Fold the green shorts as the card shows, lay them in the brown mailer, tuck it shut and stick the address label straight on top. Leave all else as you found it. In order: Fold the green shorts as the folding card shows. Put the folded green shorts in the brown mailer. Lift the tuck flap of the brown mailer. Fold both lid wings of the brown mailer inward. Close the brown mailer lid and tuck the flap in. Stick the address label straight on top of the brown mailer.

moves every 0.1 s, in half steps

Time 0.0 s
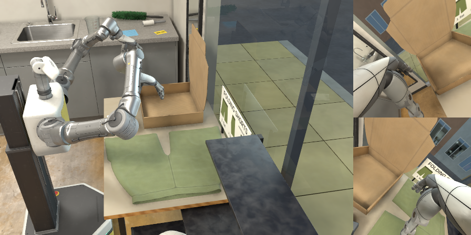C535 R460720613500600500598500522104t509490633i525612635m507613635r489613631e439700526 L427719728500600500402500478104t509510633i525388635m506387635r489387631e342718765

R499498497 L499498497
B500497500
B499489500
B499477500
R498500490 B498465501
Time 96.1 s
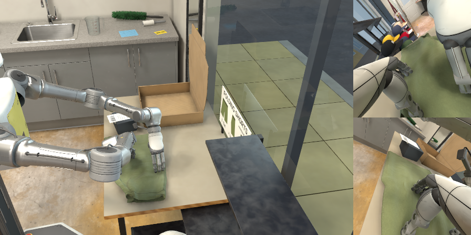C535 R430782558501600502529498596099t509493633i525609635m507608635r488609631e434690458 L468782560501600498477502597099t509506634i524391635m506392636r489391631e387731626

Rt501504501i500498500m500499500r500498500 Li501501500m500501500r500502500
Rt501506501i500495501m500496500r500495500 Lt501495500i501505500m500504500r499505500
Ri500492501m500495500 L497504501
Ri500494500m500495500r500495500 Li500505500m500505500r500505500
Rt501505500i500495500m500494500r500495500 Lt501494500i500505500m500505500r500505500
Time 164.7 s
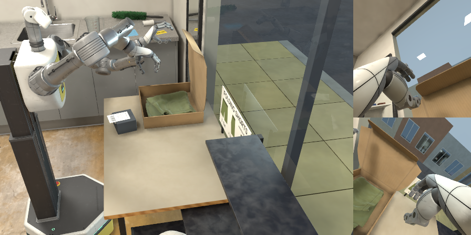C535 R461691629517598503597483515045t514520634i525582635m506582635r489582631e416624539 L487680719596522520482596481051t513483634i525416635m506415635r488415632e378744749

R515498492508502502500t500503500 L492498521492504507500t501495500i500505500m500505500r500505500
R526498488513502502500t501511498i500494499m500497499 L490498533488506510500
R533498487517502502500t500501500i500499500m500501500 L491500540483508512500t500497500i500501500m501500500
R538500485519504503500i500501500m500499500 L492502543481508515500t500493500i500503500m500501500
R540500486519504503500m500500501 L493502541481510515500t500499500i500501500
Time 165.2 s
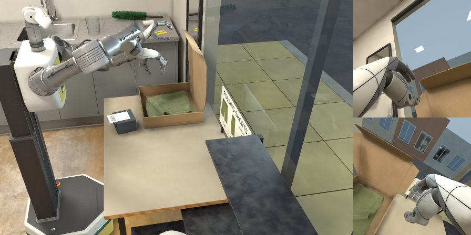C535 R470691626515598516598484510040t514523634i525579635m506580635r489580631e415630533 L485681728593534510470590470041t514476634i525420635m507419635r489420632e374740755

R539500488519504503500 L493502541481510515500t500497500i500503500m500502500e481476535
R539500488520504501500 L494502539481508515500t500503500i500499500e481474535
R539500488520504501500 L496502540482508514500i500499500e482472531
R539502488519502503500 L499502538480510513500
R540502491519502503500 L500502536480510514500
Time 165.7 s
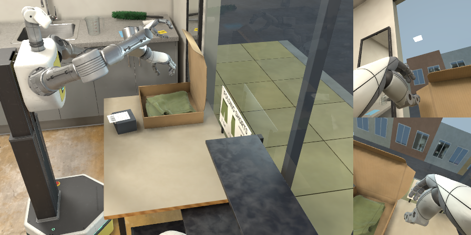C535 R480691624513594530599485505042t514522634i525580635m506580635r489580631e416636527 L485683737589545496457581459042t514478634i525420635m507420635r489420632e368734764

R542500492521504502500 L501504534481508515500
R542500492521504502500 L501504534481508515500
R540502491519504503500 L504504533481510515500
R540502491519504503500 L505504531482510514500
R541502493520504501500 L506506529482508514500
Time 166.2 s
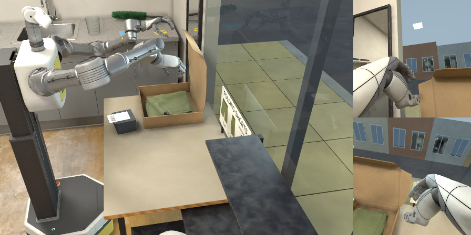C535 R493692623511587548599488499042t514522634i525580635m506580635r489580631e417642524 L486685746580555477442564450042t514478634i525420635m507420635r489420632e364726772

R541502493520504501500 L507506526481508515500
R541502493519504503500e513520504 L508506524481510515500
R543502494519504503500e514520507 L509506522482510514500
R542504496519504503500 L512508521482510514500e499464515
R541504498520504501500 L513508520481508515500
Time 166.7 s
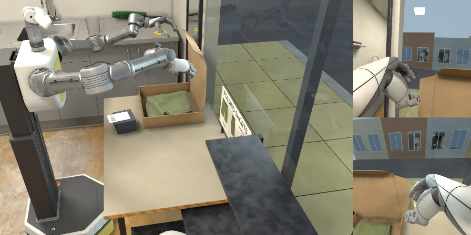C535 R504692623511579560599491494042t514522634i525580635m506580635r489580631e420648524 L489688751571560462431548447042t514478634i525420635m507420635r489420632e363718776

R541504498520504501500 L512508517481508515500
R542504496520504501500 L514508513481510515500
R543502499519504503500 L516508512482510514500
R545504500521502503500 L519508511482508514500
R545506500521502502500 L522510511481508515500
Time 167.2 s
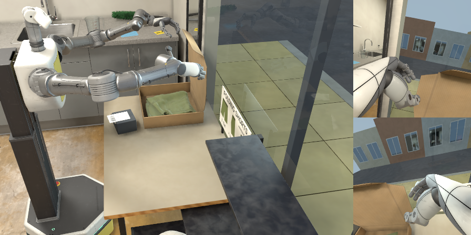C535 R517693623510567574599496490042t514522634i525580635m506580635r489580631e425656526 L494691754557560444420527446042t514478634i525420635m507420635r489420632e365710778

R546508498520504501500 L529510510481510515500
R546508502519504503500 L532508511482510514500
R543508503519504503500 L534512512482508514500
R541510507520504501500 L539512512482508514500
R539510517513504500500 L539512510484508514500
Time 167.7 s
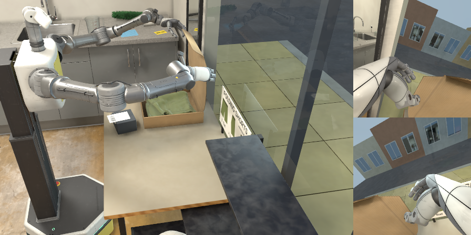C535 R530696625511554583599500487042t514522634i525580635m506580635r489580631e431669529 L503694757544555429413507451042t514478634i525420635m507420635r489420632e375704774

R532512529 L540512504485506513500
R518512540 L542514483492504507500
R507512546 L543516463
R497510543 L528514451
R491510536 L513514451
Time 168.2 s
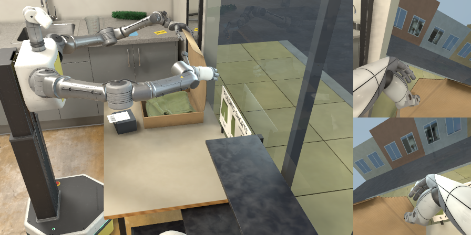C535 R534700636512553584599500486042t514522634i525580635m506580635r489580631e436672538 L514699750539554425411500454042t514478634i525420635m507420635r489420632e386702766

R489508528 L504510460
R489502522 L501508471
R494502513 L497504483
hold
hold
hold
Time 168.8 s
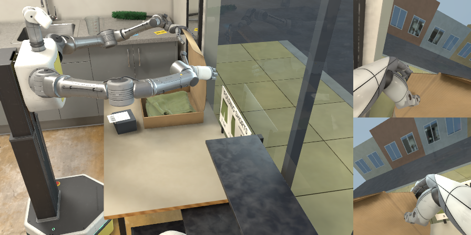C535 R533701639512553584599500486042t514522634i525580635m506580635r489580631e437671541 L514701745539554425411500453042t514478634i525420635m507420635r489420632e387704765

hold
hold
R495496502 L498498499
L499498497
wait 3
Rt501503500i500497500m500496500r500497500 Lt500497500i500503500m500503500r500504500
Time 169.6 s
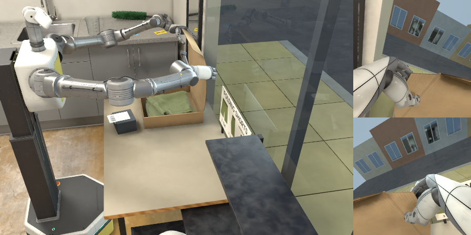C535 R532700640512553584599500486042t514522634i525580635m506580635r489580631e437670541 L514701745539554425411500453042t514478634i525420635m507420635r489420632e387704764

Rt501505500i500496500m500495500r500495500 Lt501496500i500504500m500505500r500505500
Ri500496500m500495500 Lt501496500i500504500r500506500
Rt501504500i500496500m500495500r500495500 Lt501496500i500504500m500505500r500506500
Rt501503500i500496500m500495500r500495500 Li500504500m500505500r500506500
Rt500503500i500496500m500495500r500495500 Lt500497500i500504500m500505500r500506500
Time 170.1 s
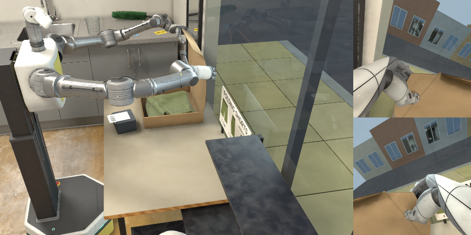C535 R532700640512553584599500486030t515527634i525575635m506573635r489574631e437670541 L514701745539554425411500453032t515474634i525425635m507426635r489427632e387704764

Rt501503500i500496500m500495500r500495500 Lt500497500i500504500m500505500r500506500
Rt501503500i500496500m500495500r500495500 Lt501497500i500504500m500505500r500506500
Rt501504500i500496500m500495500r500495500 Lt501496500i500504500m500505500r500501500
Ri500496500m500495500r500495500 Lt501496500i500504500m500505500
Rt501503500i500496500m500495500r500495500 Lt501496500i500504500m500505500
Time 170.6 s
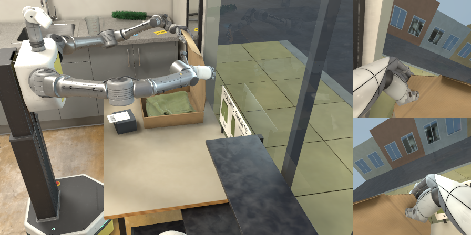C535 R532701640512553584599500486018t516532634i525568635m506565636r489566631e437670541 L514701745539554425411500453020t515469634i525432635m507434635r489433632e387704764

Rt501503500i500496500m500495500r500495500 Lt501496500i500505500m500505500
Rt501504500i500496500m500495500r500495500 Lt501496500i500505500m500505500
Ri500495500m500495500r500495500 Li500505500m500501500
Rt501504500i500495500m500495499r500495500 Lt501497501i500505500m500499500
Rt500499500i500495500m500496500r499500500 Lt500497501i500505500
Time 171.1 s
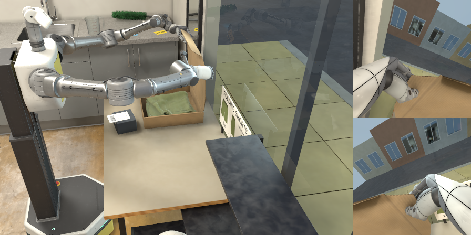C535 R532700640512553584599500486007t516536634i525561635m506557635r489559632e437670541 L514701745539554425411500453008t516463634i525440635m507439636r489432632e387704764

Ri500495500r500501499 Lt501496500i500505500
Rt500502500m501500500r500498499 Lt501494500i500504500
Rt501507499i499499499m500499499r500498499 Lt501494500
Rt501512497i499497498m500498498 Lt500499500m500501500r500501499
Rt501514496i499496498m499496498r500498499 Lt500495498i499505498m500502499r500502499
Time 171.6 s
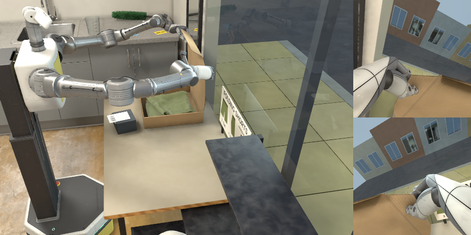C535 R532700640512553584599500486002t516537634i524556634m507556635r488560632e437671541 L514701745539554425411500453002t517458635i525443636m507438636r489433632e387704764

Rt501512496r500497499 Lt501491496i498508497m500504498
Rt501512496m500495498 Lt501488495i498509496m500504498
Rt501512496i500498499 Lt501488496
Rt501512497 Lt501488496i498509497m499504499
Rt500512496r500496498 Lt501488496
Rt500512496 Lt501489496r500501500
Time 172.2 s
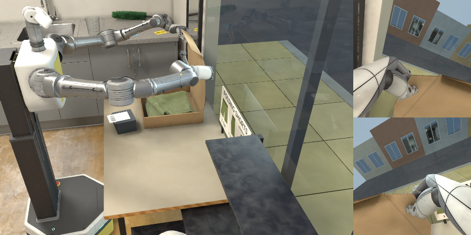C535 R532701640512553584599500486000t517539634i524554634m507556636r488560632e437671541 L515701745539554425411500453000t517457634i525444636m506439635r489434631e387704764

Rt500512496 Lt501489496i498509496
Rt500512496 Lt501488496
R496498500500504500500t500512496r500497499 L496498500500498500500t501488496r500501500
R496498500500508500500t500512496e502472514 L494496499500492500500t501488496
R493498501499514502500t500512496 L492496498500486500500t500488496e491506505
